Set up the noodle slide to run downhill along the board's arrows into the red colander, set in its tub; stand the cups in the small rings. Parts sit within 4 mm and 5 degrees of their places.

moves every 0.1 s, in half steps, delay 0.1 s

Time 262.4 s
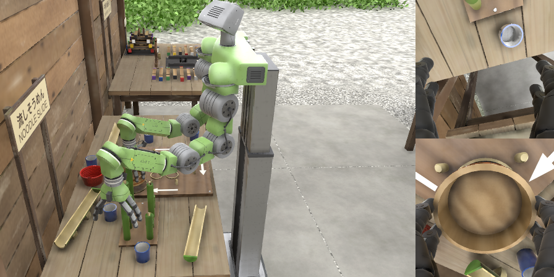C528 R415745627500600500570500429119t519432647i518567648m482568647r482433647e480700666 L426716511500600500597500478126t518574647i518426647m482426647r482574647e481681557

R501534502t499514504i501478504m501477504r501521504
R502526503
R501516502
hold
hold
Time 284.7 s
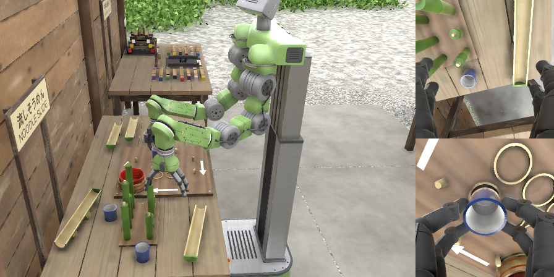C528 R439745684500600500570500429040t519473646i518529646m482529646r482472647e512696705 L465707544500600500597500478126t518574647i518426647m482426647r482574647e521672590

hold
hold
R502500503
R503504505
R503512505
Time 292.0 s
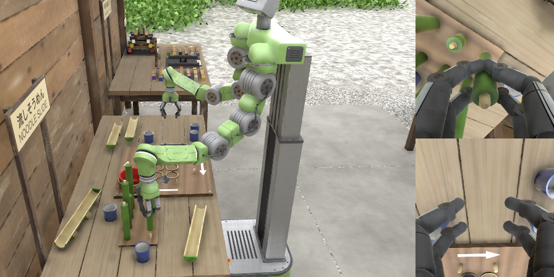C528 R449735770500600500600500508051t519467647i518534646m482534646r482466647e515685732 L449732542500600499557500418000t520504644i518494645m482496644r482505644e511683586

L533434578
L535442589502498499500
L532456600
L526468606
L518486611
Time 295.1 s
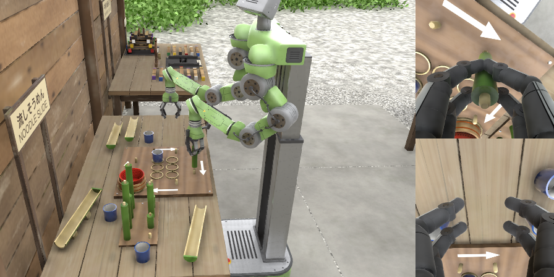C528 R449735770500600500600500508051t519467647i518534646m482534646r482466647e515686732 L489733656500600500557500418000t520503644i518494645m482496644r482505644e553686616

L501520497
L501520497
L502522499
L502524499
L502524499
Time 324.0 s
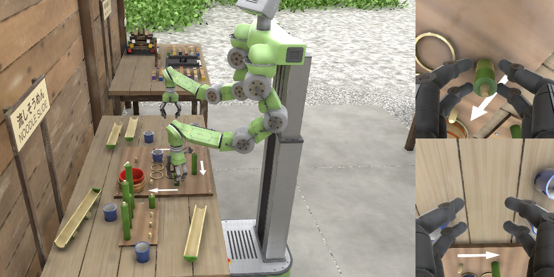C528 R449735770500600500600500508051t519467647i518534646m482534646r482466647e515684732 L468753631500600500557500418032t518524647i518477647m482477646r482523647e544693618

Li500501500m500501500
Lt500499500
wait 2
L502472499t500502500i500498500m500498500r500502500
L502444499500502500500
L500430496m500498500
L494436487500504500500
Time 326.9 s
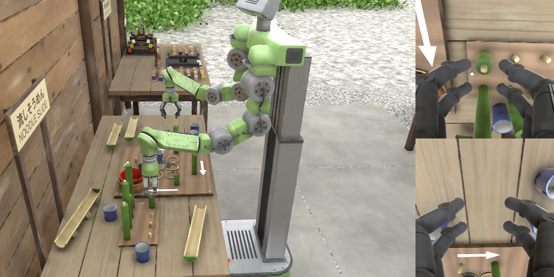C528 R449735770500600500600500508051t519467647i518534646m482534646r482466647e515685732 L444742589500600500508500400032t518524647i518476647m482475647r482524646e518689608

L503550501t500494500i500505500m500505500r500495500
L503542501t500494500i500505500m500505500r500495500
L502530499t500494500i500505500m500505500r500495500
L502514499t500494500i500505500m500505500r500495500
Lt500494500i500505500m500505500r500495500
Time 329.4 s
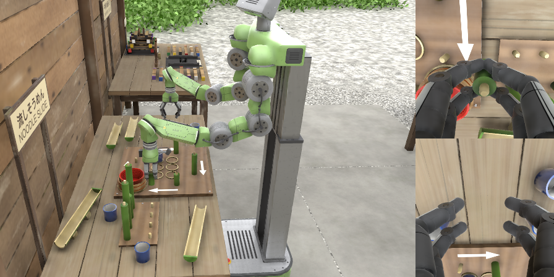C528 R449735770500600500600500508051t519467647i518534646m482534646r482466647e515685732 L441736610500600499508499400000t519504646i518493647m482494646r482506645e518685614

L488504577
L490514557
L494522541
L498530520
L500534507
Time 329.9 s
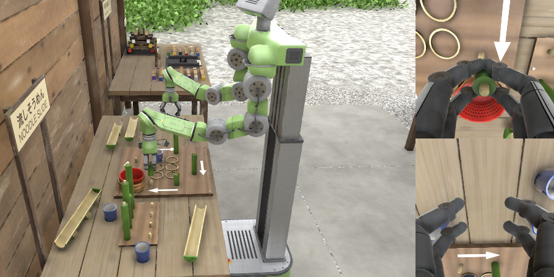C528 R449735770500600500600500508051t519467647i518534646m482534646r482466647e515685732 L438737627500600499508499400000t519504646i518493647m482494646r482506645e514684620

L502522499
hold
hold
hold
L502508499
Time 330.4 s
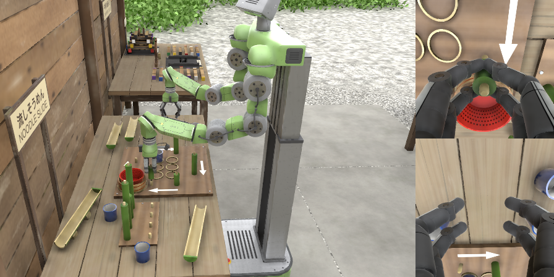C528 R449735770500600500600500508051t519467647i518534646m482534646r482466647e515685732 L438742629500600500508500400000t519504646i518493647m482494646r482506645e515686621

L502516499
L502518499
L502518499
L503522498
L503526498
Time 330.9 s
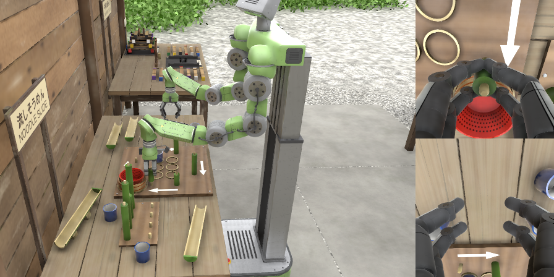C528 R449735770500600500600500508051t519467647i518534646m482534646r482466647e515685732 L438747629500600500508500400000t519504646i518493647m482494646r482506645e515687621

L503526498
L502522499
L502518499
L500510500
L502504499
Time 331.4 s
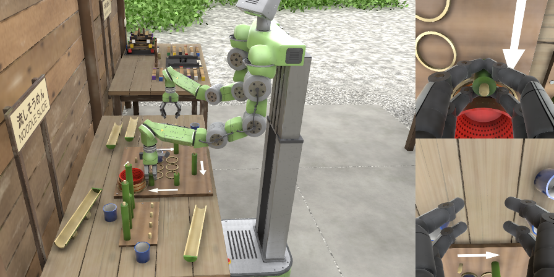C528 R449735770500600500600500508051t519467647i518534646m482534646r482466647e515685732 L438752629500600500508500400000t519504646i518493647m482494646r482506645e515689621

hold
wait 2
Lt499489494i500517491m500514492r500486492
Lt499501498i500504496m500502497r500498497
Lt499514500i500489499m500488500r500512500
Lt499518501i500484501m500483502r500516502
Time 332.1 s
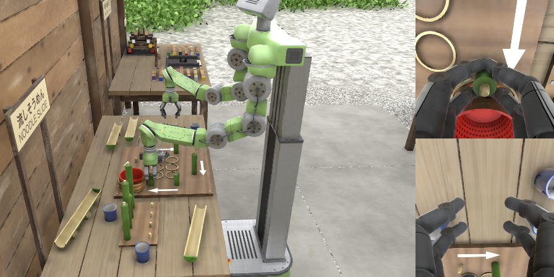C528 R449735770500600500600500508051t519467647i518534646m482534646r482466647e515685732 L438753629500600500508500400000t519505646i518493646m482494645r482506645e515689621

Lt499518501i500482501m500482502r500518502
Lt500508500i500490501m500489501r500510501
Lt500502500i500497500m500497500r500503500
Lt500499500
hold
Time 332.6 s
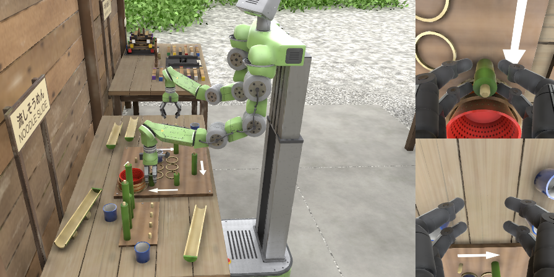C528 R449735770500600500600500508051t519467647i518534646m482534646r482466647e515685732 L438753629500600500508500400031t518524647i518476646m482476646r482524646e515690621

hold
L502472499t500502500i500498500m500498500r500502500
L502446499
L501426495
L503424486
L502420464
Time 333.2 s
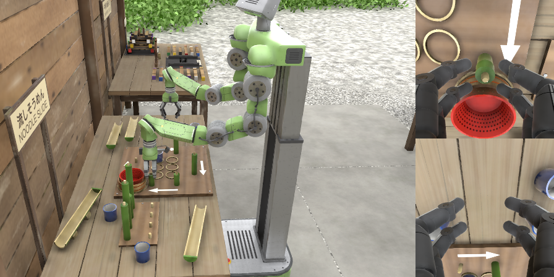C528 R449735770500600500600500508051t519467647i518534646m482534646r482466647e515685732 L438744629500600500508500400034t518525647i518475646m482475646r482525646e515687620

L501420443
L501422427
L500424418
L498428412
L497430410
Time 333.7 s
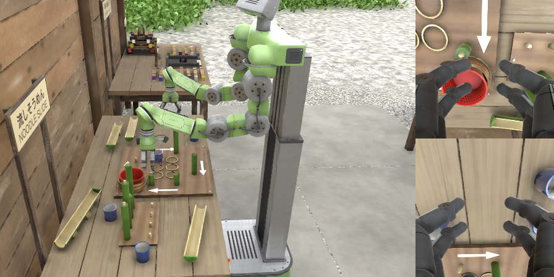C528 R449735770500600500600500508051t519467647i518534646m482534646r482466647e515685732 L438724615500600500508500400035t518525647i518475646m482475646r482525646e514678616

L495434410
L492436409
L488440407500502500500
L484442404
L482444404
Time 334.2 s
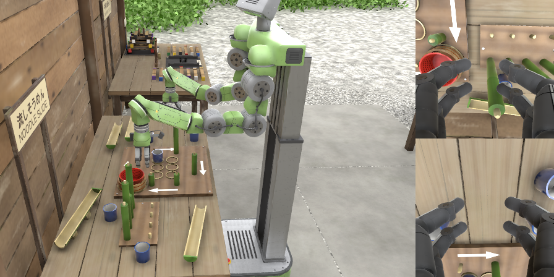C528 R449735770500600500600500508051t519467647i518534646m482534646r482466647e515685732 L436707591500600501508501400035t518525647i518475646m482475646r482525646e508667607

L477448404
L472454407
Re498502501 L469462409e458440453
L470474420
L475488431
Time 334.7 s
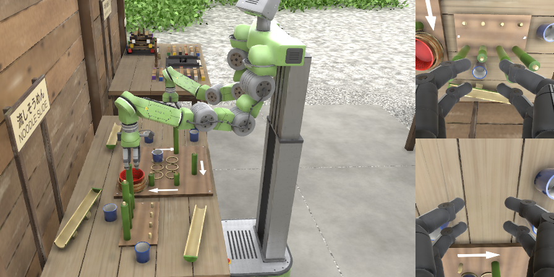C528 R449735770500600500600500508051t519467647i518534646m482534646r482466647e515685732 L429695567501600501507501400035t518525647i518475646m482475646r482525646e498654594

L481508449
L487518463
L494532483498498501500
L499536494
L501526502
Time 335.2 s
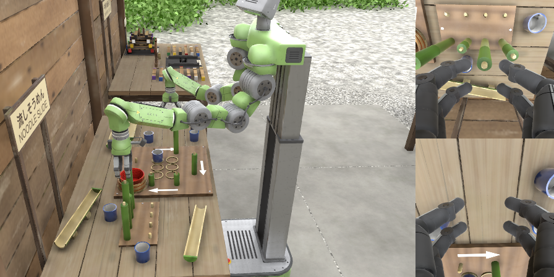C528 R449735770500600500600500508051t519467647i518534646m482534646r482466647e515685732 L424697554501600501508501400035t518525647i518475646m482475646r482525646e492651587

hold
hold
hold
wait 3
L504498502
hold
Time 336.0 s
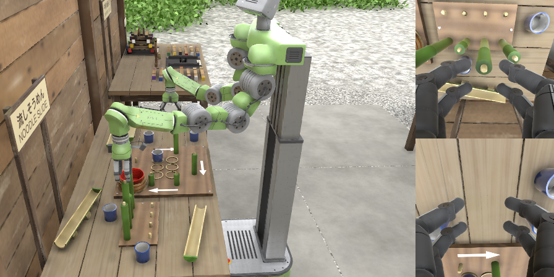C528 R449735770500600500600500508051t519467647i518534646m482534646r482466647e515685732 L424701555500600500508500400035t518525647i518475646m482475646r482525646e492653587

hold
hold
L503518501t500495500i500505500m500505500r500496500
L503542501
L503564501t500495500r500496500
L503570501t500495500i500505500m500505500r500496500
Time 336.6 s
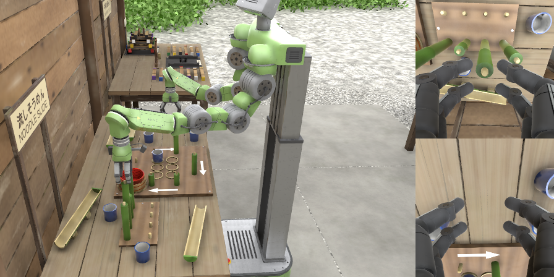C528 R450735770500600500600500508051t519467647i518534646m482534646r482466647e515685732 L424705555501600500508500400028t518522647i518478646m482478646r482523646e493656587

L503560501t500495500m500505500r500496500
L503542501t500495500i500505500m500505500r500496500
L503518501t500495500i500505500m500505500r500496500
Lt500495500i500505500m500505500r500496500
Lt500495500i500505500m500505500r500496500
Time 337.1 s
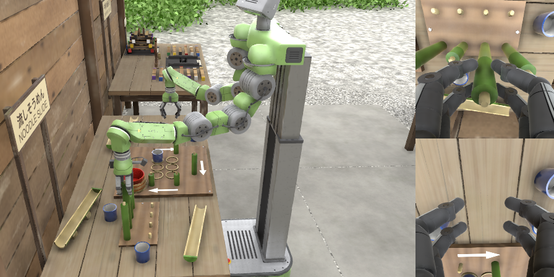C528 R449735770500600500600500508051t519467647i518534646m482534646r482466647e515685732 L424718555501600500508500400014t518514647i518484646m482484646r482517646e493663588

Lt500495500i500505500m500505500r500496500
Lt500495500i500505500m500505500r500496500
Lt500497500i500505500m500501500r500495500
Lt500501500i500505500m500499500r500495500
Lt500499500i500503500m500501500r500499500
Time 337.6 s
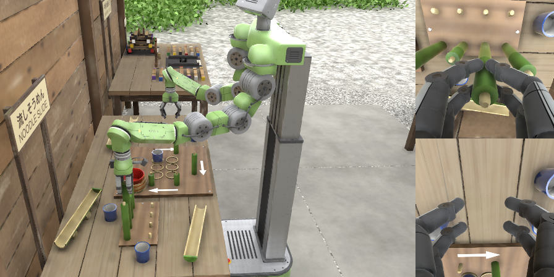C528 R449735770500600500600500508051t519467647i518534646m482534646r482466647e515685732 L424718555500600500508500400001t518508647i518491647m482490647r482512647e493663588

Lt500488494i500516492m500518492r500485492
Lt500476486i500530480m500533480r500470481
L502494499t500470480i500539469m500541469r500461471
L502472499i500538471m500537472r500464474
L503448501m500536473r500465475
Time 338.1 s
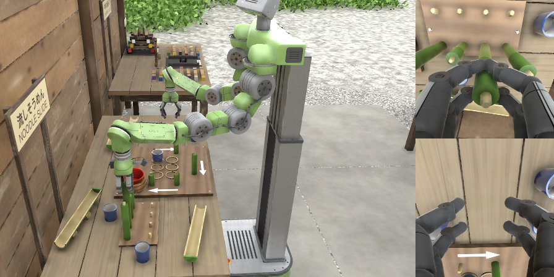C528 R449735770500600500600500508051t519467647i518534646m482534646r482466647e515685732 L424718555501600500508500400000t519505645i518495645m482496644r482506644e493663588

L508434505t499473482
L516436511
L533444527
L547452547
L551460570
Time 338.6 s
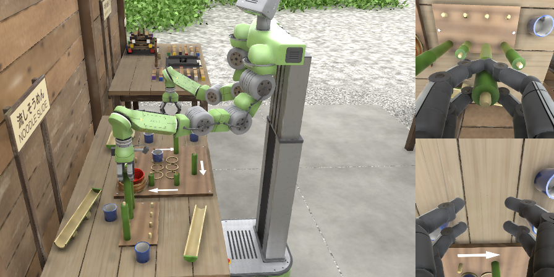C528 R449735770500600500600500508051t519467647i518534646m482534646r482466647e515685732 L427704557500600500508500400000t520504645i518495645m482496644r482506644e496657589

L544464588
L526472601
L508478610e516494549
Re498504501 L494484614e503492547
L484486613
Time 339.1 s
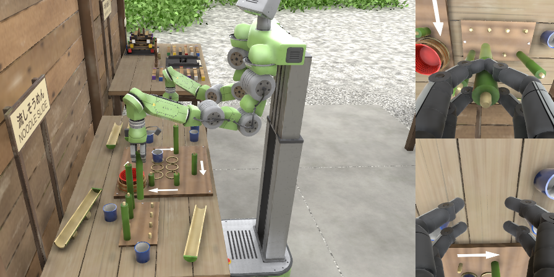C528 R450735770500600500600500508051t519467647i518534646m482534646r482466647e515685732 L435695579500600500508500400000t520504645i518495645m482496644r482506644e506655602

L477486612
L474488612e479492543
Re498496501 L471488611e472496543
L470490609
L467490608
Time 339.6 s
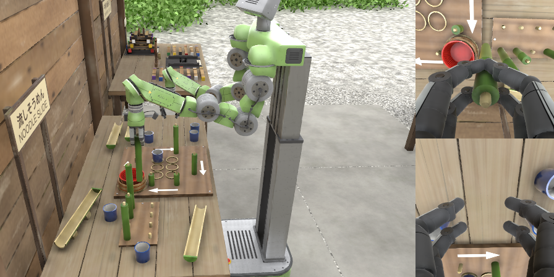C528 R449735770500600500600500508051t519467647i518534646m482534646r482466647e515686732 L429692608501600500508500400000t520504645i518495645m482496644r482506644e502653613

L469496607
L466498607
L467502604
L468514594
L472526578
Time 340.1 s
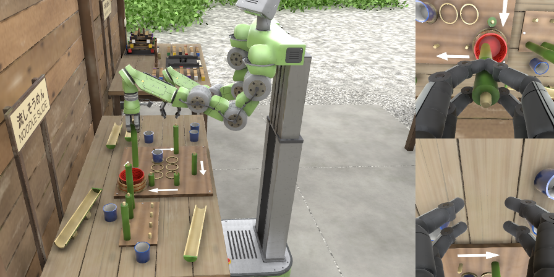C528 R449735770500600500600500508051t519467647i518534646m482534646r482466647e515685732 L420692633501600500508499400000t520504645i518495645m482496644r482506644e493648625

L477540556
L484550535
L493552516
L499544503
L502526496
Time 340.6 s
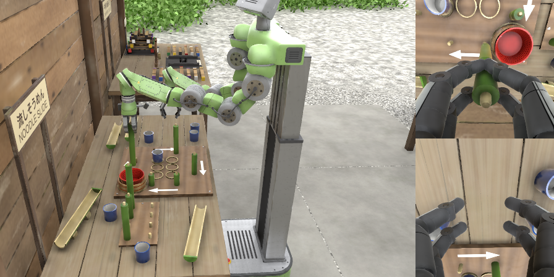C528 R449735770500600500600500508051t519467647i518534646m482534646r482466647e515685732 L414702650501600500508500400000t520504645i518495645m482496644r482506644e488651632

hold
hold
hold
L503498498
L503500498
L505508501
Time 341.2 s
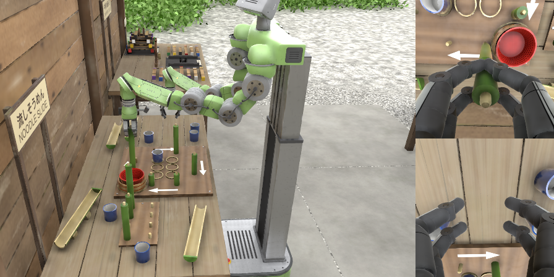C528 R449735770500600500600500508051t519467647i518534646m482534646r482466647e515685732 L414706650500600500508500400000t520504645i518495645m482496644r482506644e488654632

L508514502
L508518502e504520500
L506518499e502520499
L503524498
L501524497
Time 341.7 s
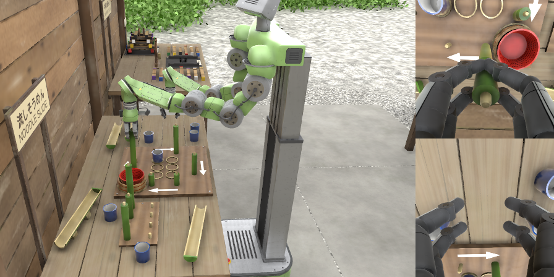C528 R450735770500600500600500508051t519467647i518534646m482534646r482466647e515686732 L415710650501600500508500400000t520504645i518495645m482496644r482506644e489658632

L503526498
L503522498
L503516498
L503510498
hold
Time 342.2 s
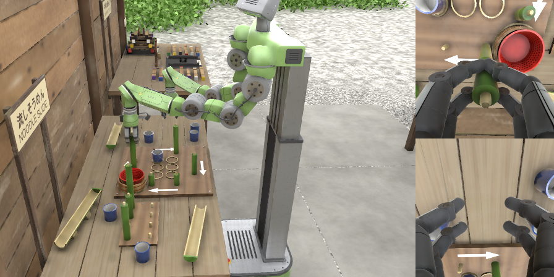C528 R449735770500600500600500508051t519467647i518534646m482534646r482466647e515686732 L414716650501600500508500400000t520504645i518495645m482496644r482506644e489661632

hold
L502502499i500537472m500535474r500466476
Lt499483489i500526482m500524484r500476485
Lt499503498i500503496m500501497r500498498
Lt499517501i500485501m500483502r500515502
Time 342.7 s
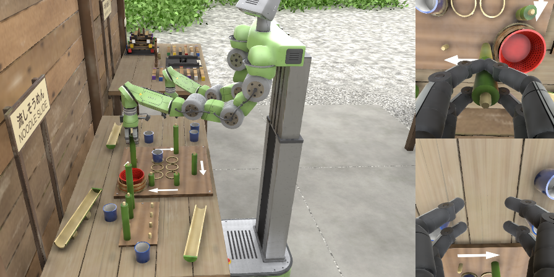C528 R450735770500600500600500508051t519467647i518534646m482534646r482466647e515686732 L414716650500600500508500400000t520505645i518495645m482496644r482506644e489661632

Lt499518502i500482502m500482503r500517503
Lt499516502i500482502m500482503r500518503
L503496498t500506501i500491501m500491501r500509502
Lt500501500i500497500m500497500r500502500
Lr500499500
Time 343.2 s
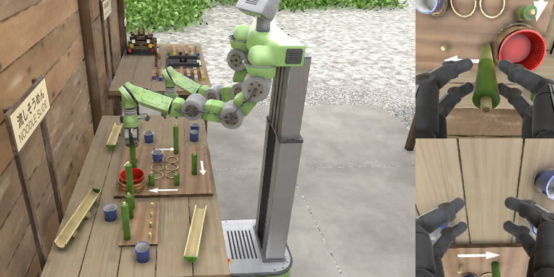C528 R449735770500600500600500508051t519467647i518534646m482534646r482466647e515686732 L414717650500600500508500400031t518524647i518477646m482477647r482524647e489661632

Lt500499500m500501500
Li500501500
hold
hold
hold
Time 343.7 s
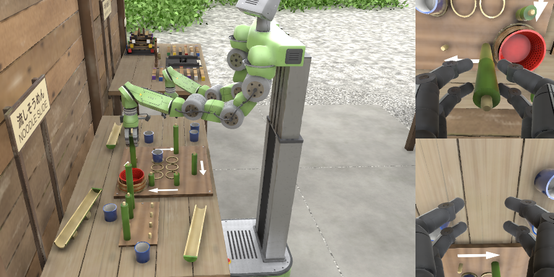C528 R449735770500600500600500508051t519467647i518534646m482534646r482466647e515686732 L414717650500600500508500400030t518523647i518477646m482477646r482523646e489661632

hold
L502498496
hold
hold
hold
